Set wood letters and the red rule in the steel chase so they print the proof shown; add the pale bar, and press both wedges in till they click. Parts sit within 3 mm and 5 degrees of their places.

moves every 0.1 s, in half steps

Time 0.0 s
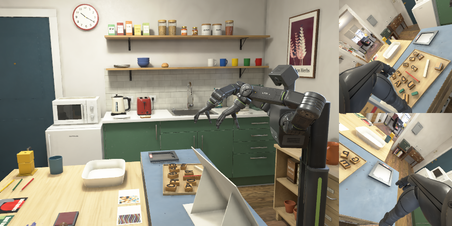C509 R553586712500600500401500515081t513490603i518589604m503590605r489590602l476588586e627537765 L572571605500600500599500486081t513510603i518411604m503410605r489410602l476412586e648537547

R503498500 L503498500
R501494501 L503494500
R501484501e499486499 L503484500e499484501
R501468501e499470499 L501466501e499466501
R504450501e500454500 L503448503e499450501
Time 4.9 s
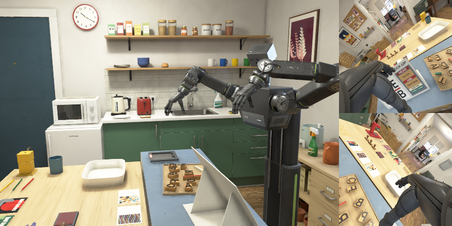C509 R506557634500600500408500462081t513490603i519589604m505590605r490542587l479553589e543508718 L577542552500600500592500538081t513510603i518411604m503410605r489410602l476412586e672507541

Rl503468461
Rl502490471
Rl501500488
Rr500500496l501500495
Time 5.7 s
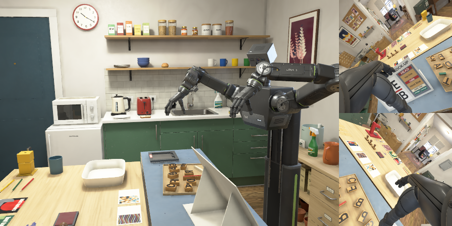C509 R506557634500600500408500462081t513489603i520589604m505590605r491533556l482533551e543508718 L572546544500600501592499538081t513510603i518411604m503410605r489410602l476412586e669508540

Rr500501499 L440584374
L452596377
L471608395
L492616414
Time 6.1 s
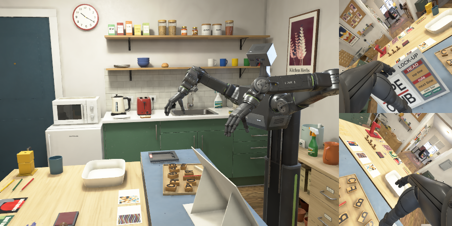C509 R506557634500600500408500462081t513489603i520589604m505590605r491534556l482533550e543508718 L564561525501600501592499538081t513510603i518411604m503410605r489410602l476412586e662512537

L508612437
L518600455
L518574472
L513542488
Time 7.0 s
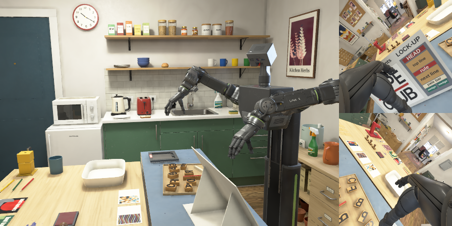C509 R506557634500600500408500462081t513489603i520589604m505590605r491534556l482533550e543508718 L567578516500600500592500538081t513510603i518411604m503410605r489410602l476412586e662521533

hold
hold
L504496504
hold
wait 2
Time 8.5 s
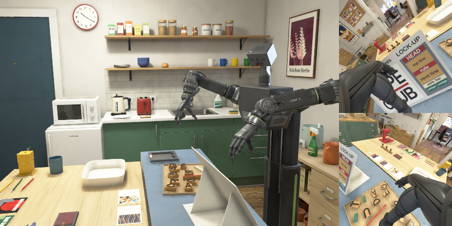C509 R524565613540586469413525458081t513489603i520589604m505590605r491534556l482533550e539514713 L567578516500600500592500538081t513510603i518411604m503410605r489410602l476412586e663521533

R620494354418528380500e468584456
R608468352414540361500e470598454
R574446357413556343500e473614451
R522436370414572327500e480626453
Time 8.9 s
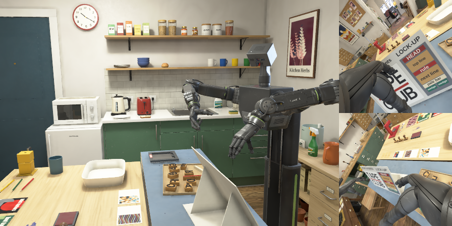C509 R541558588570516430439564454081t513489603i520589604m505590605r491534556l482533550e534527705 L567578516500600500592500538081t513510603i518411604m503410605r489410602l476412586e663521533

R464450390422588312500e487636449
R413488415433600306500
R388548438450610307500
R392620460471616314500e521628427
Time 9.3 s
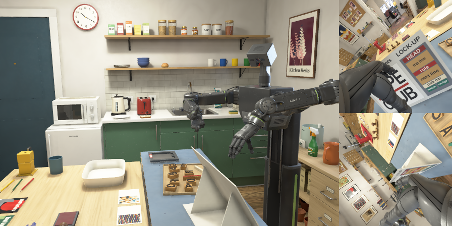C509 R527554572497444417495583444081t513489603i520589604m505590605r491534556l482533550e533548697 L567578517500600500592500538081t513510603i518411604m503410605r489410602l476412586e663521533

R418682481498616325500e530612421
R455724502522608338500e536592419
R490734521540594351500e534564423
R523720533548580362500
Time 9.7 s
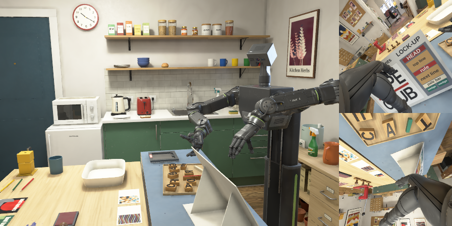C509 R515590572420492441535574443081t513489603i520589604m505590605r491534556l482533550e538564685 L567578516500600500592500538081t513510603i518411604m503410605r489410602l476412586e663521533

R549692542552568372500
R568656542551556379500e525510440
R578618538545548388500e521498447
R580580528536540393500e517490451
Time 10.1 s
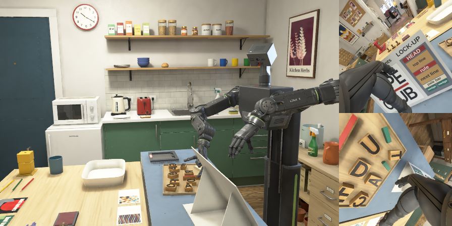C509 R525618579423559474562556445081t513489603i520589604m505590605r491534556l482533550e542567676 L567578516500600500592500538081t513510603i518411604m503410605r489410602l476412586e663521533

R576546518527536402500e514486456
R572520509519534410500e512486461
R566500500514530417500e512484466
R561486494510528427500e512486469
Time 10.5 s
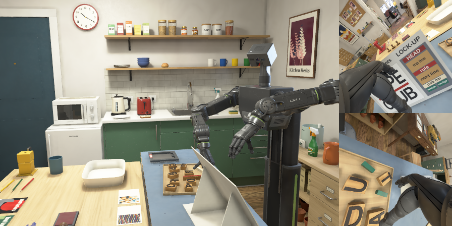C509 R538623581459591494573529438081t513489603i520589604m505590605r491534556l482533550e544565670 L567578516500600500592500538081t513510603i518411604m503410605r489410602l476412586e663521533

R554478490506524434500e510488471
R548472487504520443500e512492478
R540472487501516452500e509490478
R531474489501512460500e509492483
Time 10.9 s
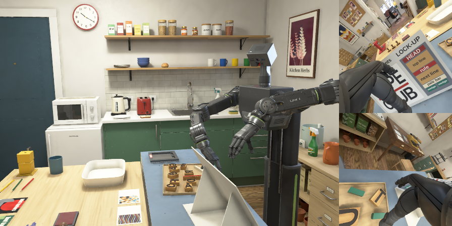C509 R547619579489599500571507430081t513489603i520589604m505590605r491534556l482533550e545563666 L567578516500600500592500538081t513510603i518411604m503410605r489410602l476412586e663521533

R523478492501510472500
R514484497500506483500
R508490500500504492500
R503496503
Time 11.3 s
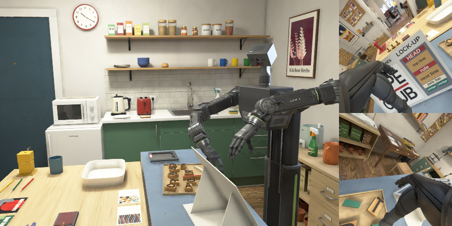C509 R549617578500600500569501428081t513489603i520589604m505590605r491534556l482533550e545562665 L567578516500600500592500538081t513510603i518411604m503410605r489410602l476412586e663521533

hold
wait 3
R503498503
R503496506
hold
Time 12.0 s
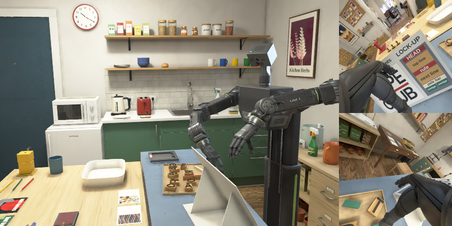C509 R550617578500600500569500427081t513489603i520589604m505590605r491534556l482533550e545562665 L567578516500600500592500538081t513510603i518411604m503410605r489410602l476412586e663521533

R503496506
hold
hold
hold
R501536504t500505501i500492501m500494500
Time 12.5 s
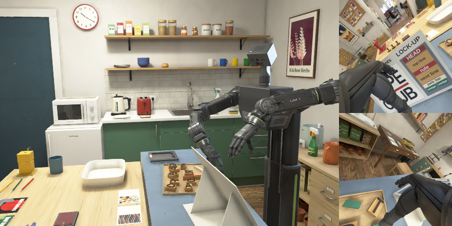C509 R550617578500600500569500427081t513490603i520589604m505589605r491534556l482533550e545562665 L567578516500600500592500538081t513510603i518411604m503410605r489410602l476412586e663521533

R503568503499500499500t500511501i500487501m500489500
R503582503t500508501i500493501m500488500
R503570503t500505500i500496500m500495500
R503544503t500503500i500501500
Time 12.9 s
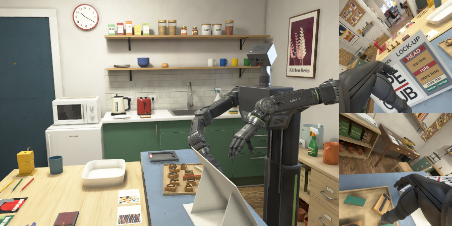C509 R550629578501600500569499427066t513499604i520578606m505578605r491534556l482533550e548569664 L567578516500600500592500538081t513510603i518411604m503410605r489410602l476412586e663521533

R501522504t500506501i500497500m500498500r500500499l500500499
Rt500502500i500499500r501500500
Rt500505500i500498500m500497500r500500499
Rt500513499i500494500m500494499r500500498l501501498
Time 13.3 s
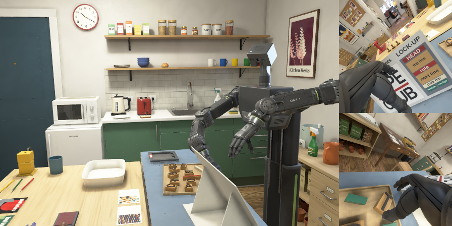C509 R550631578501600500569500427059t513504605i520576606m505576605r492534555l482533549e549570663 L567578517500600500592500538081t513510603i518411604m503410605r489410602l476412586e663521533

Rt500501500i500499500m500498500r499500500l501500500
R501508504t500496500m500501500r500500501l500500501
R503526506
R503540506500498500500
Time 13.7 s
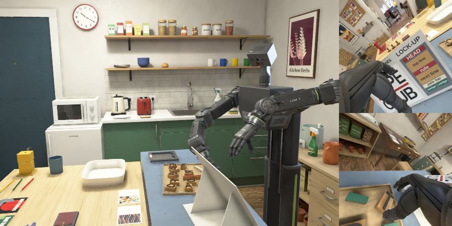C509 R550633578501600500569500427059t513504605i520575606m505575605r492534555l482533550e550571663 L567578516500600500592500538081t513510603i518411604m503410605r489410602l476412586e663521533

R503544506
R501534504
R501522504
hold
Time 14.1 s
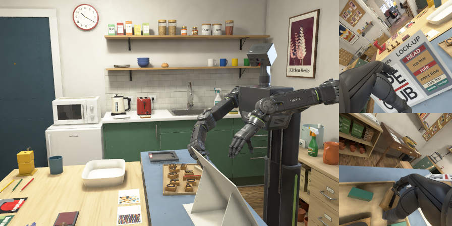C509 R550639579501600500569500428060t513503605i520575606m505575605r492534555l482533550e553574662 L567578516500600500592500538081t513510603i518411604m503410605r489410602l476412586e663521533

hold
R503498503
Re499492496
hold
hold
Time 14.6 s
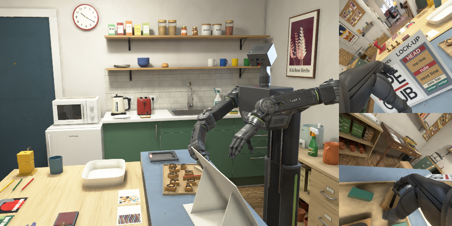C509 R550639579501600500570500428060t513503605i520575606m505575605r492534555l482533550e552574661 L567578517500600500592500538081t513510603i518411604m503410605r489410602l476412586e663521533

hold
hold
R501500504t500502500i500499500m500497500
Rt500507500i500493500m500495500
Rt500510500i500490500m500495500
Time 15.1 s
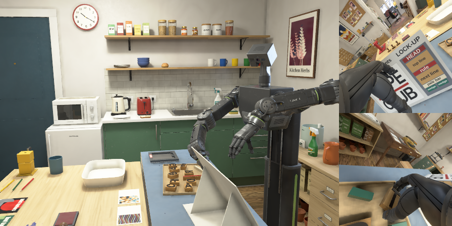C509 R550639579501600500569500428055t513505605i520574606m505573605r492534555l482533550e552573661 L567578517500600500592500538081t513510603i518411604m503410605r489410602l476412586e663521533

Rt500504500i500496500m500495500
Rt500499500i500501500m500495500
Rt500502500i500499500m500499500
R503490503t501512498i500494499m500496499r500500498l501500499
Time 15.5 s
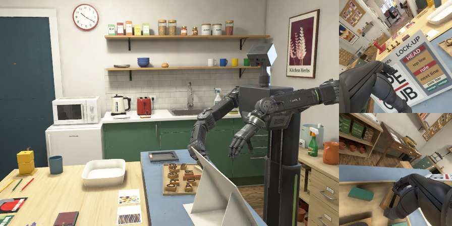C509 R550639579501600500569500428049t513508605i520570606m505569605r492534555l482533550e552573661 L567578516500600500592500538081t513510603i518411604m503410605r489410602l476412586e663521533

R503480503t501522497i499490499m500493499l501500498
R501462504t501523496i499489499m500490498r500500497
R497446508499504501500t501523495i499487498m500488497l501500498
R484442532499514501500i499486498m500487497r500500498l500500498
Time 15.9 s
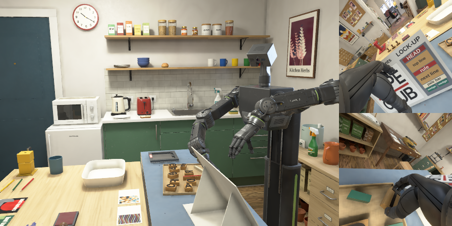C509 R550634579500600500569500428045t513511604i520569605m505569605r492534553l483533548e550571663 L567578516500600500592500538081t513510603i518411604m503410605r489410602l476412586e663521533

R469448563500528500500r500500498
R450462601501544499500r500500498l500500498e431468627
R437472630501556499500
R428478647500564497500r500500498l500501498
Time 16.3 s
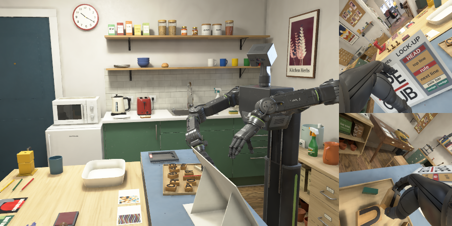C509 R543627591499600500553501415045t512511604i520568605m506568605r492534550l482533546e539566681 L567578516500600500592500538081t513510603i518411604m503410605r489410602l476412586e663521533

R423484654499568499500
R423486654499570499500e481462668
R423488654500570497500t502523496i499488499m499489498r500501498l500501499e497464658
R423490654500568497500e510464649
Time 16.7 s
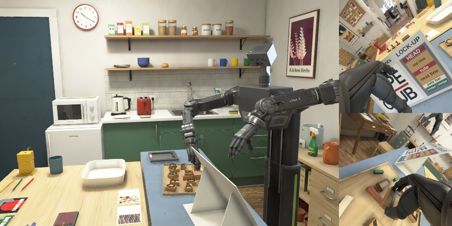C509 R530625616499600499517499401045t512511604i520568605m505568605r492534549l482534544e535560709 L567578517500600500592500538081t513510603i518411604m503410605r489410602l476412586e663521533

R423492654501568499500
R422494655501568499500
R423498654501570499500t502521496i499489498r499501499l500501499
R423500654501570499500m500490498
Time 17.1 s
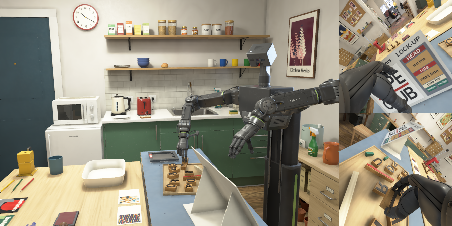C509 R517624640500600499478499402045t513511604i520568606m505568605r492535547l482535543e539556732 L567578517500600500592500538081t513510603i518411604m503410605r489410602l476412586e663521533

R422504653500570500500
R421504654501568501500r500501500e549488586
R421508654501568501500e549486577
R421510654503568500500
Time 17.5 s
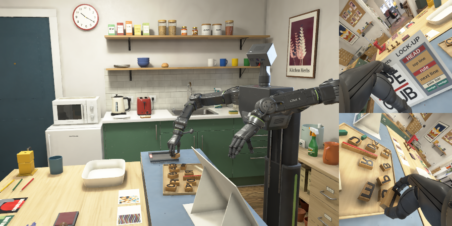C509 R504625665500600499443500418045t513511604i520568605m505568605r491536547l481536543e548555748 L567578517500600500592500538081t513510603i518411604m503410605r489410602l476412586e663521533

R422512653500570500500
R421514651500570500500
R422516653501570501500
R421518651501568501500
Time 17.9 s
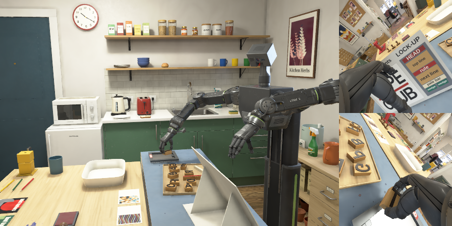C509 R491627689500600499416500446045t513511604i520568605m505568605r491536547l481536543e554554756 L567578517500600500592500538081t513510603i518411604m503410605r489410602l476412586e663521533

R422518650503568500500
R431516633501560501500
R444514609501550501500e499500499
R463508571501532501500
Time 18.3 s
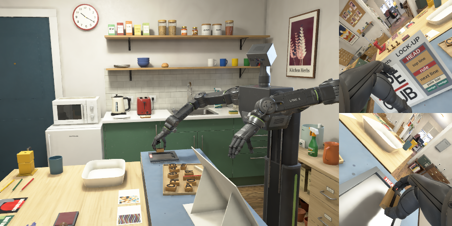C509 R479630712500600499402500478045t513511604i520568605m505568605r491536547l481536543e557554758 L567578517500600500592500538081t513510603i518411604m503410605r489410602l476412586e662521533

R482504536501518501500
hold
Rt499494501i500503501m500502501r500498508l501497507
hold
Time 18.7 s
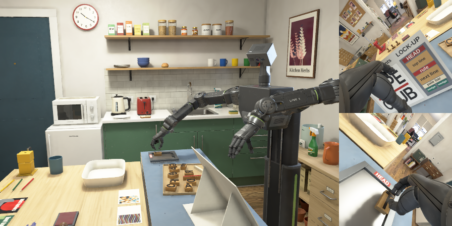C509 R477631716500600500401500486020t514527602i519559604m505560604r492535549l482535544e556554758 L567578517500600500592500538081t513510603i518411604m503410605r489410602l476412586e662521533

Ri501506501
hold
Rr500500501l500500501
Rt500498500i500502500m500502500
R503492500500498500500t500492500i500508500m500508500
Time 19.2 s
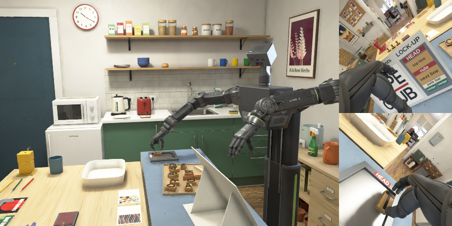C509 R477631716500600500401500486040t512513605i520566605m505566605r492534555l482533550e556554758 L567578517500600500592500538081t513510603i518411604m503410605r489410602l476412586e662521533

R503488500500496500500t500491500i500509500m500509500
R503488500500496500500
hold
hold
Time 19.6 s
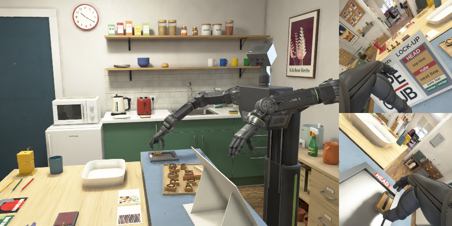C509 R477629716500600500401500484058t512504605i520574605m505575605r492534555l482533550e557554758 L567578517500600500592500538081t513510603i518411604m503410605r489410602l476412586e662521533

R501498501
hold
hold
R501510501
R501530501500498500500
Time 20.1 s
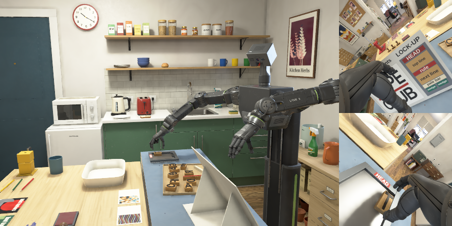C509 R477630716500600500401500484058t512504605i520574605m505575605r492534555l482533550e557554758 L567578517500600500592500538081t513510603i518411604m503410605r489410602l476412586e662521533

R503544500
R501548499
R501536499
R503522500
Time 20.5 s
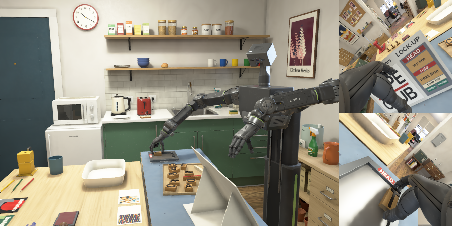C509 R477637716500600500401500483058t512504605i520574605m505575605r492534555l482533550e555556756 L567578517500600500592500538081t513510603i518411604m503410605r489410602l476412586e662521533

R503508500
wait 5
R501498499
hold
hold
hold
R500500500t500503500i500497500m500497500
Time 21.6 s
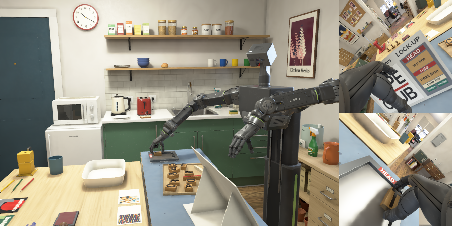C509 R477638716500600500402500483058t512504605i520574605m505575605r492534555l482533550e555557756 L567578517500600500592500538081t513510603i518411604m503410605r489410602l476412586e662521533

R500502500t500505500i500495500m500495500
Ri500495500m500495500
Rt500505500i500495500m500495500
Rt500504500i500495500m500495500
R501498501t501500500i500499500m500499500
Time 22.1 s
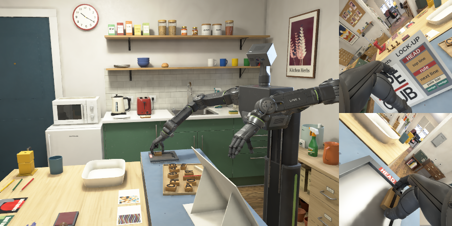C509 R476638716500600500402500483048t512508605i520569605m505569605r492534555l482533550e555557755 L567578517500600500592500538081t513510603i518411604m503410605r489410602l476412586e662521533

R501490501t501509499i499497500m500497499r500500499l500500499
R501480501t501519497i499493499m500493498r500500497l501500498
R501462501t501524496i499489499m500490498
R503448500l501500498
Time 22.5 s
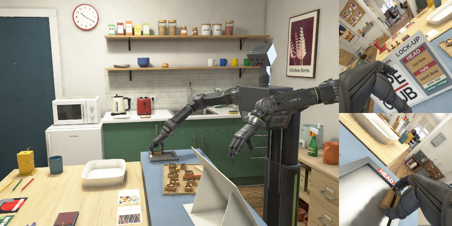C509 R476636716500600500401500483045t513511604i520568605m505568605r492534553l482533549e555556756 L567578517500600500592500538081t513510603i518411604m503410605r489410602l476412586e662521533

R504456499500504500500t501523496i499486498m500487497r500500498l501500498
R506472497500506500500r500500498
R507490499500506500500i499487498r500500498l500500498
hold
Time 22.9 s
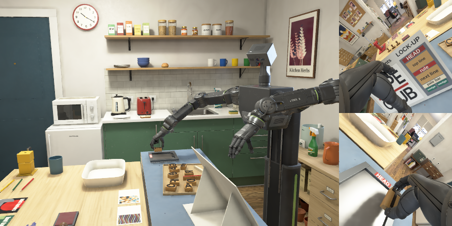C509 R477630715500600500401500485045t512510604i520567605m506568605r492534551l483533546e556554758 L567578517500600500592500538081t513510603i518411604m503410605r489410602l476412586e662521533

Rr500500498l500500498
hold
hold
R501520499t502524495r500501498l500501499
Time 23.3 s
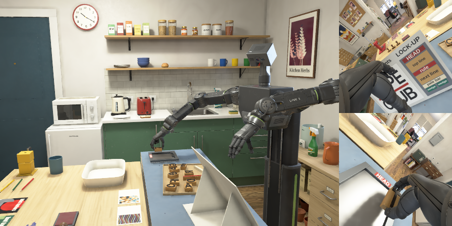C509 R477630715500600500401500486045t512510604i520567605m506568605r492534549l482533545e556554758 L567578517500600500592500538081t513510603i518411604m503410605r489410602l476412586e662521533

R503540497501502499500
R501546499
R501538501
R501522507
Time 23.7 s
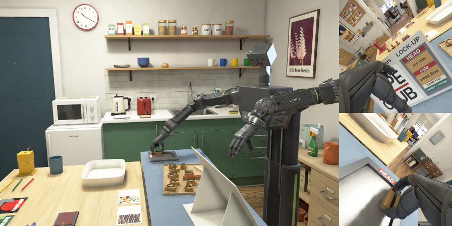C509 R477637715501600501401501486045t512510604i520567605m506568605r492535548l482534544e555557756 L567578517500600500592500538081t513510603i518411604m503410605r489410602l476412586e662521533

R501510513
Rt502522496i499488499m499489498r500501499l500501499
hold
Rt502521497i499489499
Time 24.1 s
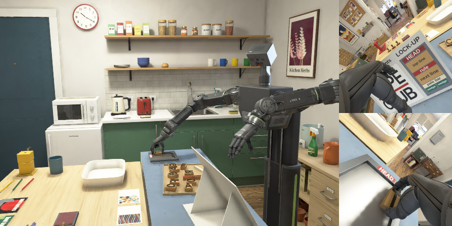C509 R477638717501600501401501487045t512510604i520568606m505568605r492535547l482535543e555558756 L567578517500600500592500538081t513510603i518411604m503410605r489410602l476412586e662521533

Rt502520497m500490498r499501500l500501500
hold
Rt502520497i499490499
Rt501510499i500495499m500495499
R500498500t499500500i501500500m499500500r501500500
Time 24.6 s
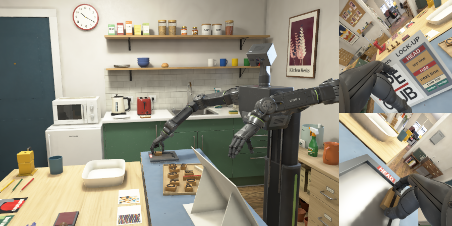C509 R477638717501600501401501487046t513509605i520568605m505568605r491536547l482535543e555558756 L567578517500600500592500538081t513510603i518411604m503410605r489410602l476412586e662521533

Rt500499500i500501500m500501500
Rt500499500i500502500m500502500
Rt500499500i499502500m500502500
Rt500498500i500503500m500503500
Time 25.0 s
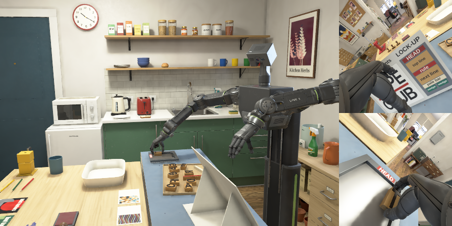C509 R476638717501600501401501487050t512507605i520570606m505570605r492536547l482535543e555558756 L567578517500600500592500538081t513510603i518411604m503410605r489410602l476412586e662521533

Rt500495500i500505500m500505500r500498502l500499501
Rt500496500r499499503l501498503
Rt500498500l500499503
R503490500r500499506l500499504
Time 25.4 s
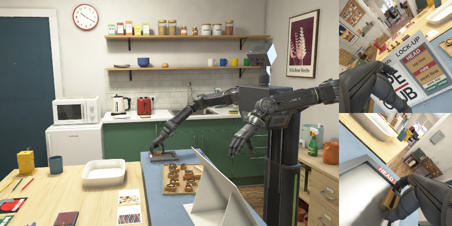C509 R476638717501600501401501487058t512504605i520575606m505574605r491535550l482534546e555558756 L567578517500600500592500538081t513510603i518411604m503410605r489410602l476412586e662521533

R503480500l500499503
R503462500l501499503
R501452501
R501460501r500500501
